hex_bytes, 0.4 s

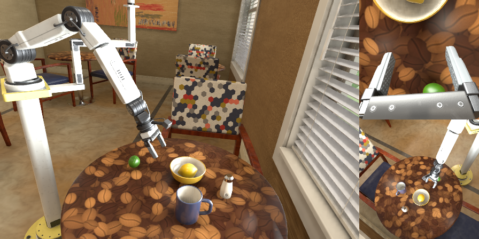R -47 457 718, 48 87 -9, -33 8 -94, 68. Camera 1308, 3 41 91, 100 -7 0

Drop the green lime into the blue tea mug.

472888690626831A45000
